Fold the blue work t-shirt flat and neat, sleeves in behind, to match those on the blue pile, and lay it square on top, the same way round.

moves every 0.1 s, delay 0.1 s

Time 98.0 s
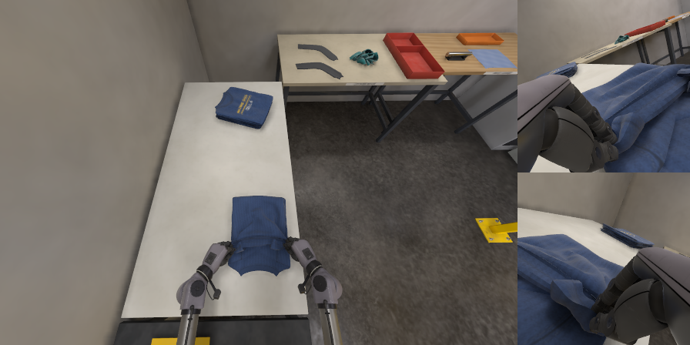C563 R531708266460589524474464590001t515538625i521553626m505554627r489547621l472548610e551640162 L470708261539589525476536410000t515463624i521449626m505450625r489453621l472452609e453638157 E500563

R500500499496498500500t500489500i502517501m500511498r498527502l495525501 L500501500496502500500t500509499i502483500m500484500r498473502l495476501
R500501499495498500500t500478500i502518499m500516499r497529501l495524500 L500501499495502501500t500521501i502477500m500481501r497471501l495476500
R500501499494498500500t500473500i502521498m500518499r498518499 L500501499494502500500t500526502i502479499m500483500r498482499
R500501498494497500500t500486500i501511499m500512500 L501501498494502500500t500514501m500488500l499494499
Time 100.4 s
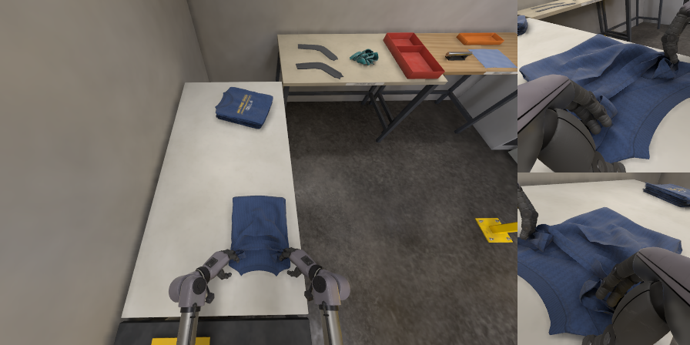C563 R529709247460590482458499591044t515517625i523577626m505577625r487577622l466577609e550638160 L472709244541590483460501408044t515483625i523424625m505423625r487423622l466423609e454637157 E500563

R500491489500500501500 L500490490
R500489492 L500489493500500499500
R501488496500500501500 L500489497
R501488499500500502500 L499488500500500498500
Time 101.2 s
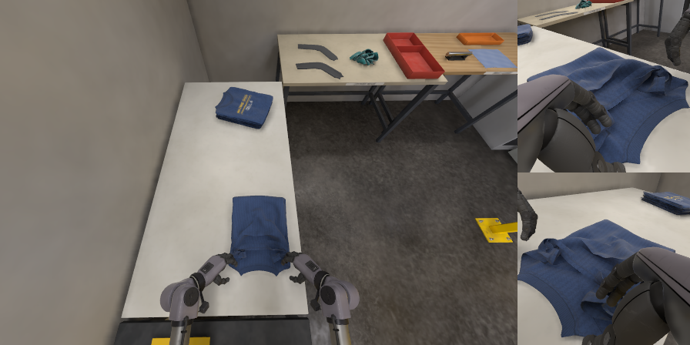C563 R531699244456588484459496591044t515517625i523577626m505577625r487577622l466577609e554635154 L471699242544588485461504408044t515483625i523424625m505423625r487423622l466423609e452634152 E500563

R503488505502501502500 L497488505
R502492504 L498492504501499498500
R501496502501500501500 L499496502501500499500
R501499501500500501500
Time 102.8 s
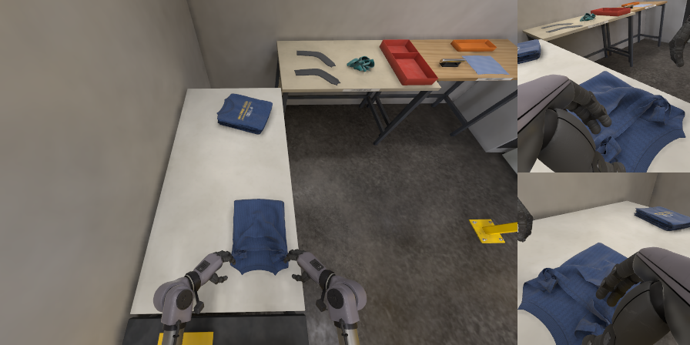C563 R532694246454588485460494591044t515517625i523577626m505577625r487577622l466577609e558634154 L470694243546588486462506408044t515483625i523424625m505423625r487423622l466423609e448633151 E500563

hold
R500500500
hold
hold
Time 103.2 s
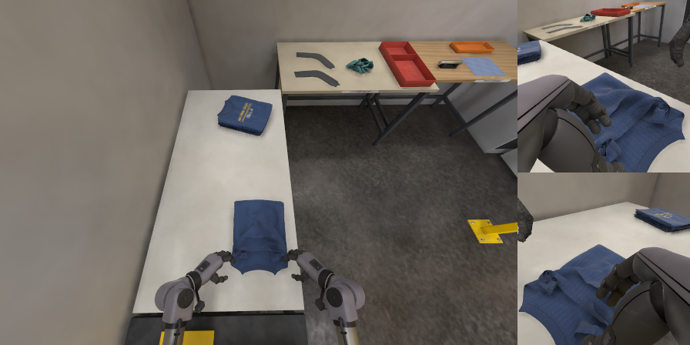C563 R532695246454587485460494591044t515517625i523577626m505577625r487577622l466577609e558634154 L470695243547587487462506408044t515483625i523424625m505423625r487423622l466423609e448634152 E500563

R500500504t500499500 L500500504t500501500i500499500m500499500r500499500l500499500
R500501508t500497500i500502500m500502501r500502500l500502500 L500501509t500503500i500497500m500498500r500498500l499497500
R499503514 L500503515r500498500
R499504518m500502500 L500504518
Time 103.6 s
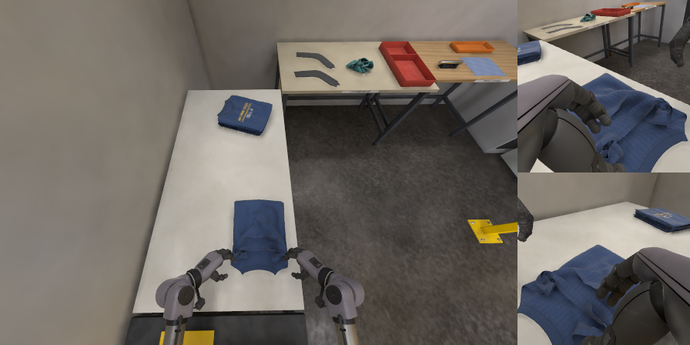C563 R532696248454587485460494591047t515516625i523578626m505578626r486578622l465578609e558635155 L470696246547587487462506408047t515484625i523422625m505422625r486422622l465421609e448635153 E500563

R499505523 L500505523
R499505527499500501500 L501506527499500499500
R499506530 L501506530
R499507531 L500506532
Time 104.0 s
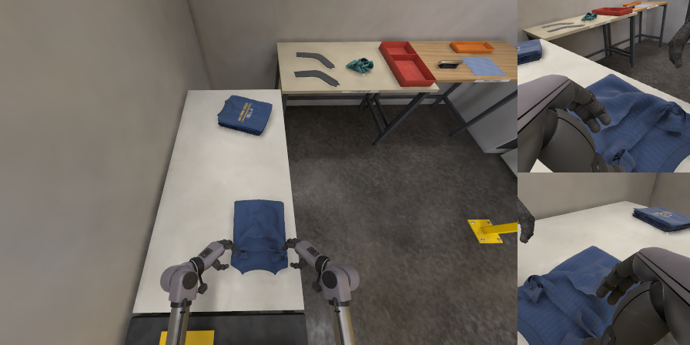C563 R531698259453587484460495591049t515515625i523578626m505579625r486578622l465579609e557643167 L470698257547587486462506408049t515485625i523421625m505421625r486421622l465421609e447642165 E500563

R498507530 L501507531
R498507531500499499500 L501507531
R498507531 L501507531499501500500
R498507530499500500500 L501507531
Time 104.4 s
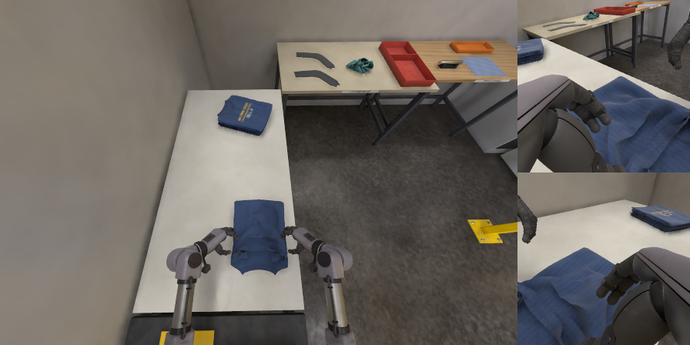C563 R530701272454587484459495591049t515515625i523578626m505579625r486579622l465579609e555648180 L470701270548587485461505408049t515485625i523421625m505421625r486421622l465421609e447648177 E500563

R498507530499500500500 L501507531
R498507531 L501507531500500501500
R498507530 L501507531
R498507530500500499500 L502507531500500501500
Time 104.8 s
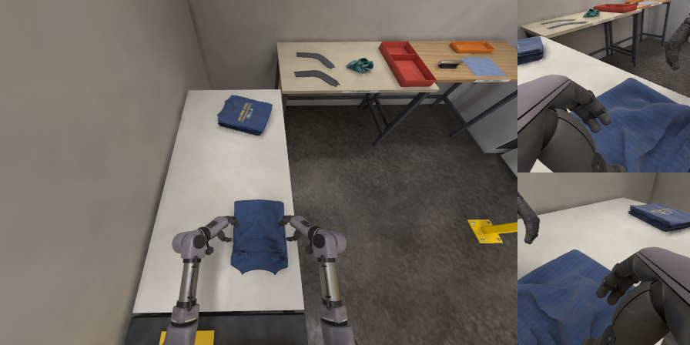C563 R529704283453587483458496591049t515515625i523578626m505579625r486579622l465579609e555651190 L470704282547587484461504408049t515485625i523421625m505421625r486421622l465421609e447651188 E500563

R498507532 L502507532499500501500
R497507534499500499500 L502506534
R496506536499500498500 L502506537500500502500
R496505537500500497500 L502506538500500504500
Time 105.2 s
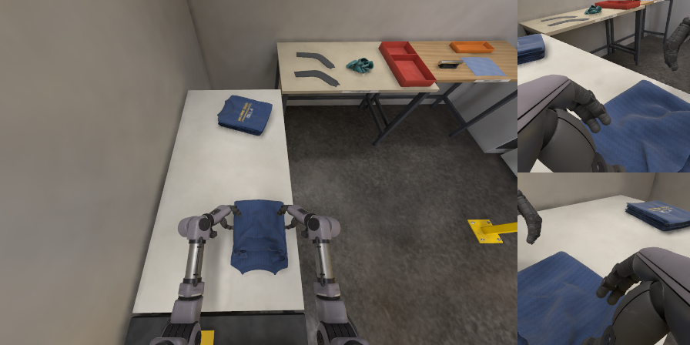C563 R528707297455587481458498591049t515515625i523578626m505579625r486579622l465579609e553653203 L471707295546587482460503408049t515485625i523421625m505421625r486421622l465421609e448653202 E500563

R496505537501500496500 L502505538500499505500
R496506535500500495500 L503506536501499504500
R496507534500501495500 L504507534501499505500
R495508531501501494500 L503507532500499506500
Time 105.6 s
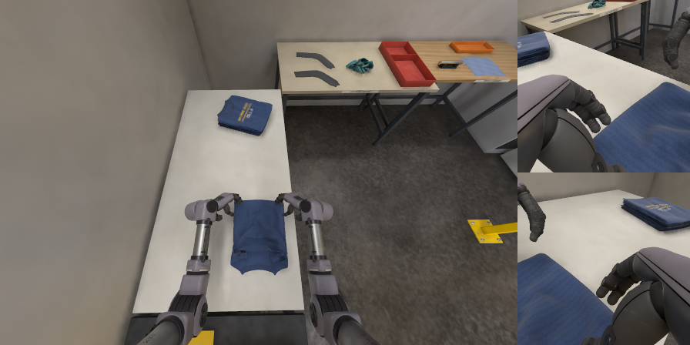C563 R526710312459589481458500591049t515515625i523578626m505579625r486579622l465579609e550652219 L472710311541589483461500408049t515485625i523421625m505421625r486421622l465421609e450652218 E500563

R496509526501501494500 L504508527500500506500
R495510521500501494500 L504510522501500506500
R495513514500501494500 L505514514501499506500
R495516509500501493500 L505516509500498506500
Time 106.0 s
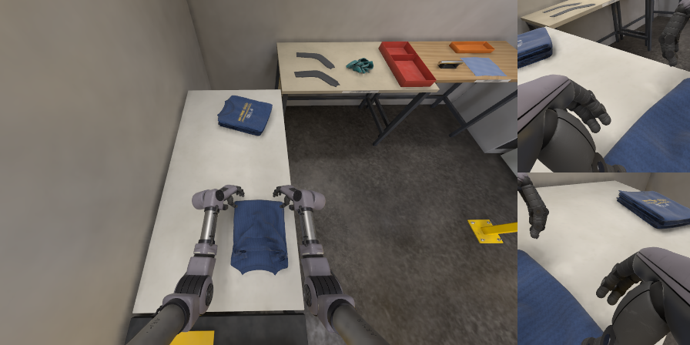C563 R524715323467593482459504591049t515515625i523578626m505579625r486579622l465579609e545648233 L473715322533593483462497408049t515485625i523421625m505421625r486421622l465421609e454648232 E500563

R495519504500501493500 L504519505500499506500
R495520503500501494500 L504519503500499506500
R497516502500501496500 L503516502500499505500
R498512500500501497500 L503513500500499504500
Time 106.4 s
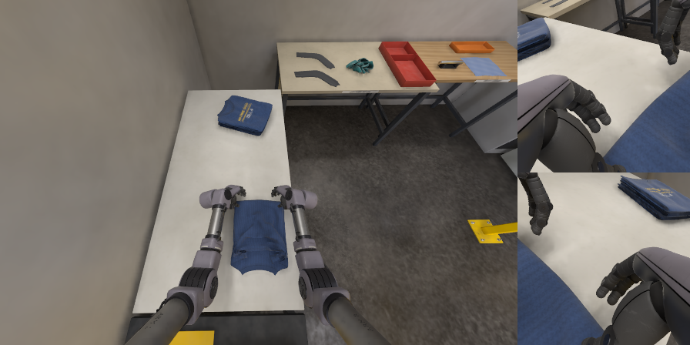C563 R522723324475595482461507592049t515515625i523578626m505579625r486579622l465579609e542647237 L474722324526595483464493407049t515485625i523421625m505421625r486421622l465421609e457647236 E500563

R499507500
R499502500501500499500
hold
L500500500
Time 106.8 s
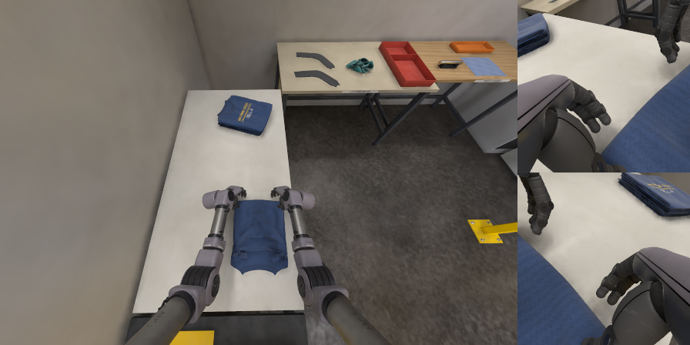C563 R522724324476596483461507592049t515515625i523578626m505579625r486579622l465579609e541646237 L475724324524596483464493407049t515485625i523421625m505421625r486421622l465421609e458646236 E500563

L500501500
R500501500 L500502500
R500503500 L500502501
R500504500500500499500 L500503501500500501500
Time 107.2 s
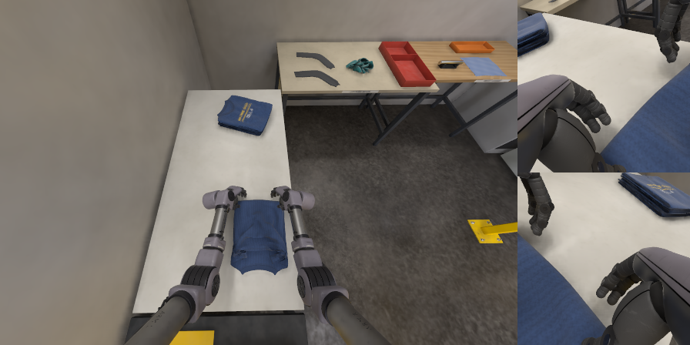C563 R522725324476596483461507592049t515515625i523578626m505579625r486579622l465579609e541646237 L475725324524596483464492407049t515485625i523421625m505421625r486421622l465421609e458646236 E500563

R500505501 L500504501
R500506501500500499500 L500506500501500501500
R500507501500501498500 L500508500501500502500
R500507501501501498500 L500508500
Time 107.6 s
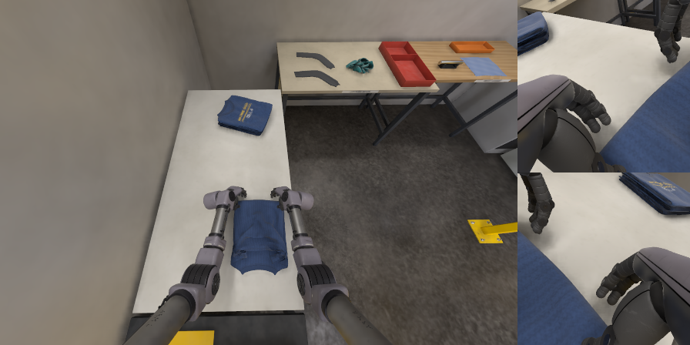C563 R522727325478596483462508592049t515515625i523578626m505579625r486579622l465579609e541646238 L474727324522596484464493407049t515485625i523421625m505421625r486421622l465421609e458646237 E500563

R499508501 L500508501500500501500
R500508501501500499500 L499508501501500501500
R500508501 L500507501501500502500
R499507501500500498500 L501507500
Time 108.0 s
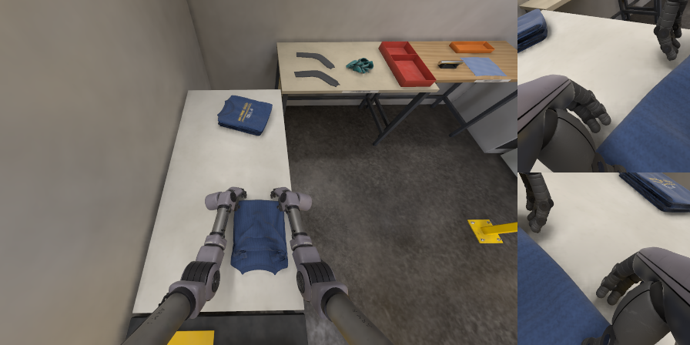C563 R522731325480597484462507592049t515515625i523578626m505579625r486579622l465579609e541645240 L474731324520597484464492407049t515485625i523421625m505421625r486421622l465421609e458645239 E500563

R500505501 L501505501
R499504500 L500504500500500501500
R500503500t500501500 L500503500
R500502500 Lt499499500
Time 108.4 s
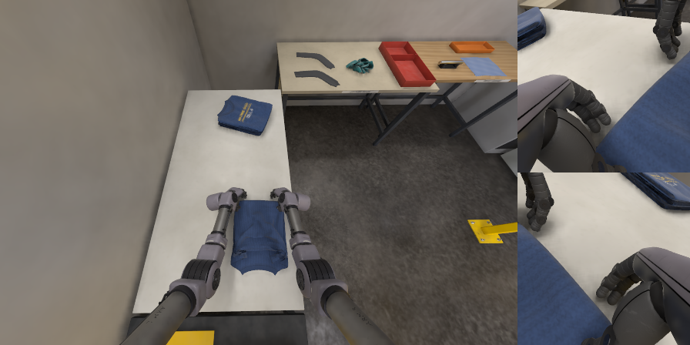C563 R522732325481597484462508592050t515514625i523578626m505579625r486578622l465579609e541644242 L475732325519597484465492407049t516486625i523421625m505421625r486421622l465421609e458644240 E500563

R500501500501500500500
Rr500501500
hold
R500501500500500500500t500503500i500498500m500498500r500498500l501498500 Lt500497500i500502500m500502500r500502500l500502500
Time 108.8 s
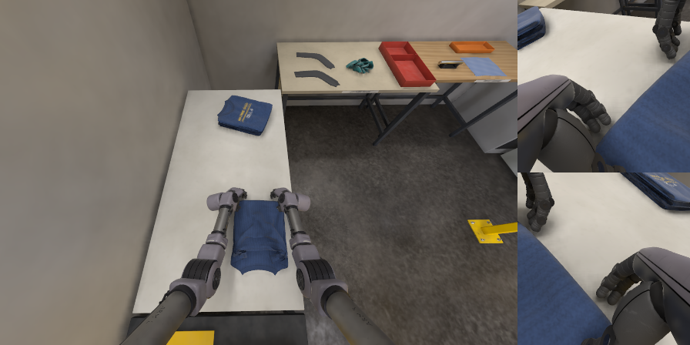C563 R522732325481597484462508592050t515514625i523578626m505579625r486579622l465579609e541644242 L475732325519597484465492407049t515486625i523421625m505421625r486421622l465421609e459644241 E500563

R500501499498500499500t500506500i499494500m500495500r500495500l501494500 L499502499498500500500t500494500i500505500m500505500r500505500l501505500
R500502498496499499500m500495500 L499502498497500501500m500505500l501505500
R500502497496499499500t500505500i499494500m500495500r500495500l501495500 L499502497496501502500t500495500i500505500m500505500r500505500l501505500
R501502496495499499500t500505500i499494500m500495500r500495500l501495500 L499502496495501501500t499495500i500505500m500505500r500505500l501505500
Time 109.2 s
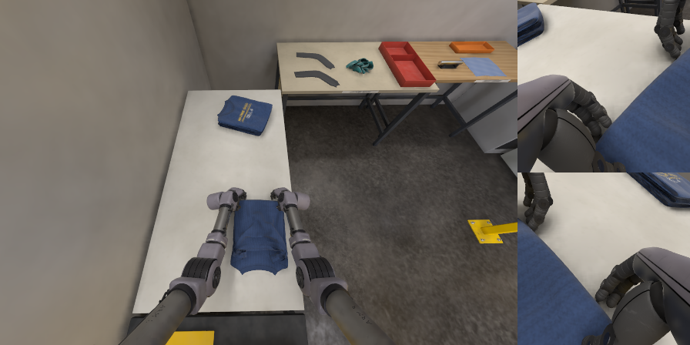C563 R522733325483597480462512592040t516518625i523572626m505574625r487574622l466573609e540644243 L474733324518597481464488407040t516482625i523427625m505427625r487426622l466426609e459644242 E500563

R501503495495499498500t499505500i499494500m500495500r500495500l501495500 L499503496494501501500t499495500i500504500m500505500r500505500l501505500
R501503496494499498500t499505500i499494500m500495500r500495500l501495500 L499503495494501502500t500494500i500505500m500505500r500505500l501505500
R501503495494499498500t500506500i499494500m500495500r500495500l501495500 L499503495494501502500t500494499i500505500m500505500r500504500l501505500
R501503494493499499500t500506499i499493499m500495500r500496500l501495500 L499503494494501502500t500493499i500505500m500505500r500504500l501505500
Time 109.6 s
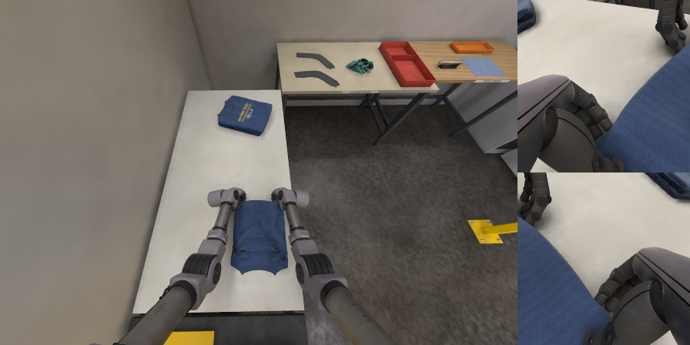C563 R523733324486595474461519590028t515523625i522565626m505567625r487567621l468566609e540642246 L474733323515595474463481409028t515476625i522432625m505434625r487433621l468433609e459642245 E500563

R501503494493499499500t500507499i499493499m500495500r500496501l501495500 L498503495493501501500t500494500i500505500m500505500r500504501l501505500
R501503495493499499500t500506499i499493499m500495500r500497501l501496500 L499503495493501501500i499505500m500505500r500503501l501505500
R501503495493499499500m500495500r500497501l501496500 L498503495493501501500t500495500i499506500m500505500r500503501l501505500
R501503494493499499500t499505500i499495500m500495500r500496501l501495500 L499504494492501501500t499494500i499506500m500505500r500504500l501505500
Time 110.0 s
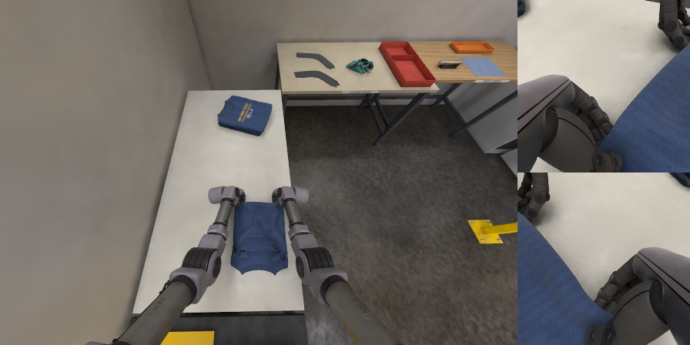C563 R523733323488593466460527588017t516528624i521559625m505561625r488561621l469561609e540640249 L474733323514593467463474411019t516472625i522436626m505439625r488438621l469438609e459640248 E500563

R502503494493500499500i500495500m500495500r500496501l501495500 L498503494493500501500t499493500i499507500m500505500r500504501l501505500
R502502495494500499500t500505500i499494500m500495500r500496501l501495500 L498502495494500502500t499492499i499507499m500505500r500503501l501505500
R502501494495499499500t500507500i499492499m500495500r500496500l501495500 L498502494495501501500t500491499i499508499m500506500r500504500l501505500
R502501495496499499500t500507500i499491499m500495500r500495500l501495500 L498501495t500495499i499509499m500506500r500505500l501505500
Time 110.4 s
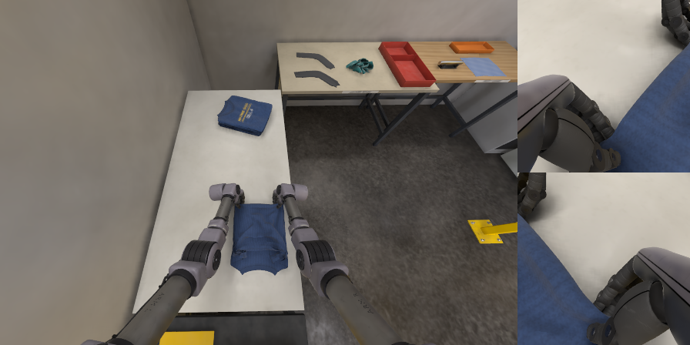C563 R523733321490590458460535585009t515531625i521555627m505555626r489554622l470554609e540637255 L473733321512590458462465414009t515468625i521442626m505444626r489445621l470445609e459637254 E500563

R501501497498500500500t500508500i499492498m500494500r500495500l501495500 L498501496498500500500m500506499r500505500l501505500
Rt500504499i500495499m500494500r500495500l501496500 Li500504499m500508499r500505500l501505500
R502501498t500514496i499492497m500496498r500495500 Lt500486496i499510497m500504498r500505500
Rt502532488i499483493m500492495 Lt503469489i499518493m500508495
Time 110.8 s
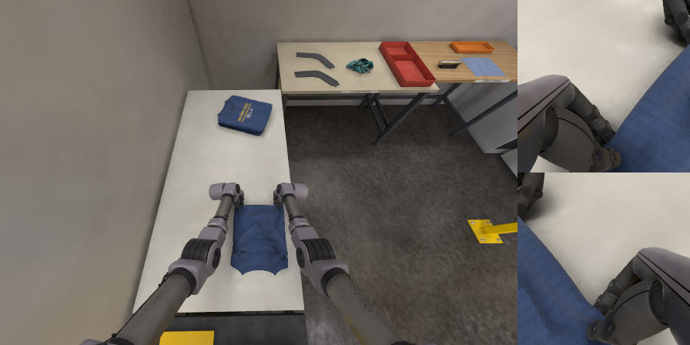C563 R523733321489589456460536584005t515531626i521551626m505551627r489549622l472549609e540637255 L473733320512589456462463415006t515468626i521445627m505448627r489450622l472451610e458637254 E500563

R501501498t505545478i498476488m500489493 Lt505456478i498526488m500512492
Rt507549473i498474486m500487492 Lt506454474i498528486m500514492
R501501499 Lr500502499
hold
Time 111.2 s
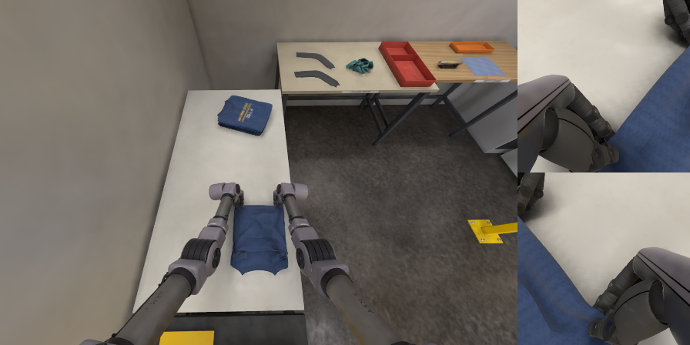C563 R523733321489589456460536584003t515534625i521552626m505552626r489548622l472549609e540637255 L473733320512589456462463415003t515464625i521446627m505448626r489451622l472452609e458637254 E500563

Lt506455475i498529486
hold
L498500499
R501499500 L498498500
R501496500500500502500 L498496500501500499500m500515492
R501492501501500503500 L499492502501500497500
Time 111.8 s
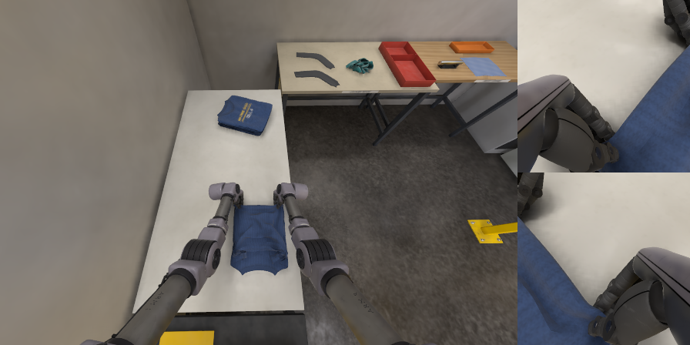C563 R523732321489589456459536584003t515534625i521552626m505552626r489548623l472549609e541637255 L473732320513589457462464415002t515464625i521446627m505447627r489451622l472452609e458638253 E500563

R502489502501500504500 L498489503501500496500
R502485505502500505500 L498485505502500495500
R502482506502500505500 L498483505502500495500
R502481506502500505500 L499481506502500495500
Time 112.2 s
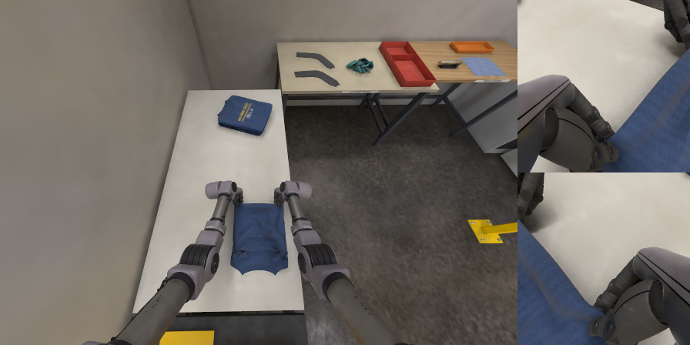C563 R524726322483589458458532585002t515534625i521552626m505552626r489548623l472549609e542640251 L473726322518589459460468414002t515464625i521446627m505447627r489451622l472452609e457640249 E500563

R501481507502500505500 L499481507502500495500
R501481507502501504500 L498481508502500496500
R501481507502501504500t506546474 L498481507502499496500
R502481508502501504500 L498481508502499496500
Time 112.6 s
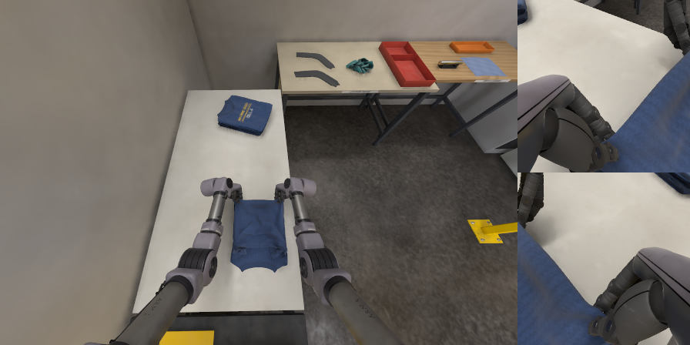C563 R523719325478589461457527586002t515534625i521552626m505552626r489548623l472549609e543641249 L473719324523589461459473413002t515464625i521446627m505447627r489451622l472452609e456641248 E500563

R502481508502500504500m500486492 L499482508503500496500
R502481509503500504500 L499481509503500496500
R501482508503501504500 L499481509502499496500
R501482508503501503500 L498481509502499497500
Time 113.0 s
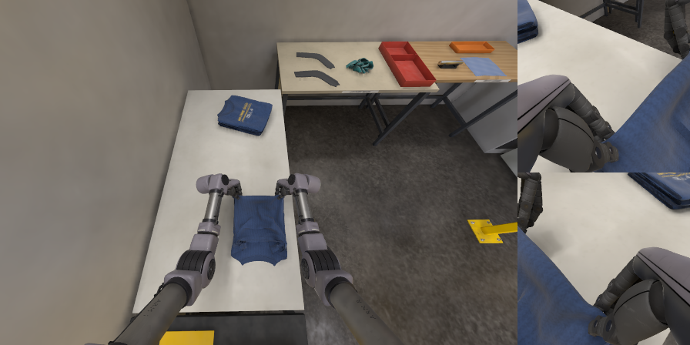C563 R524712328473589464456522587002t515535625i521552626m505552626r489548623l472549609e545642248 L473712327529589465459478412002t515464625i521446627m505447627r489451622l472452609e454642246 E500563

R501482509503501503500 L498482510503499497500
R501484509 L499484509503499498500
R502487507502500502500 L499487507
R501489506 L499490506502500499500
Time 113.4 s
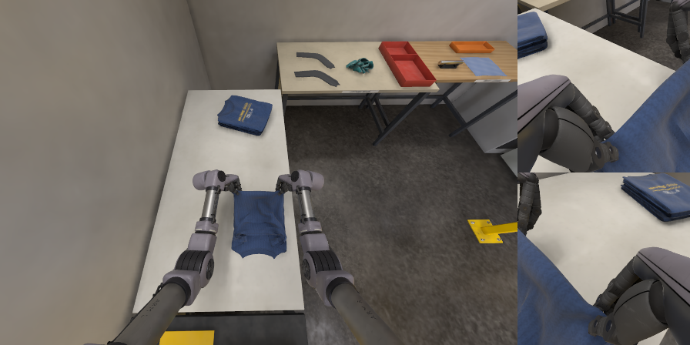C563 R524705332469589468456517588002t515535625i521553626m505552626r489548623l472549609e546642248 L472705331532589468459483410002t515464625i521446627m505447627r489451622l472452609e453642247 E500563

R501493504501501501500 L499493504
L499496503
hold
hold
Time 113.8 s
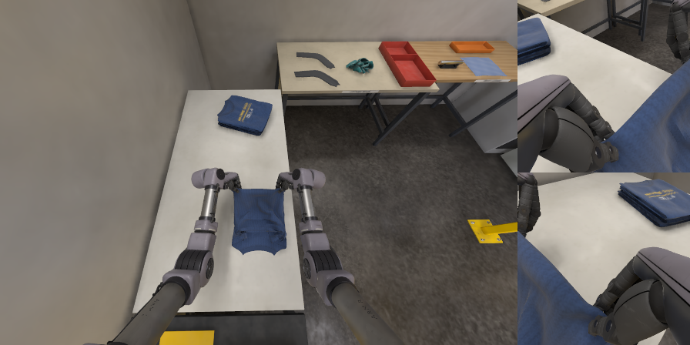C563 R524703333468589469457516589002t515535625i521553626m505552626r489548623l472549609e546642248 L472703332533589470459484410002t515464625i521446627m505447627r489451622l472452609e453642247 E500563

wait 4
R501497502 L499497501
R501493503501500500500 L499494502501499499500
R501490504502500500500 L499490503
R500489503502500500500 L499489503502500500500
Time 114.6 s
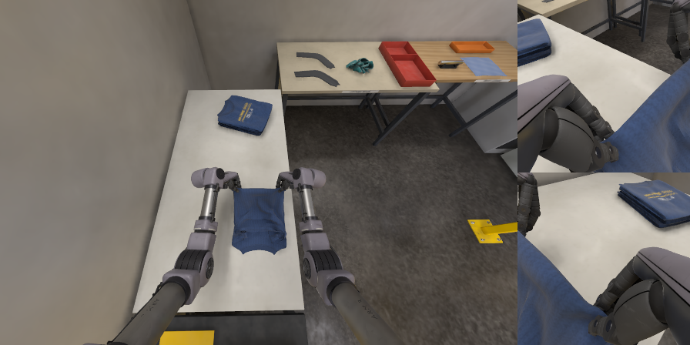C563 R524701334468590470457515589002t515535625i521553626m505552626r489548623l472549609e546642248 L472701333534590471460486410002t515464625i521446627m505447627r489451622l472452609e453642247 E500563

R500485504502501501500 L499485505502500500500
R501482506502501501500 L500483506502499500500
R501479507503501501500 L500479507503499499500
R501477508503501500500 L500478507503499499500
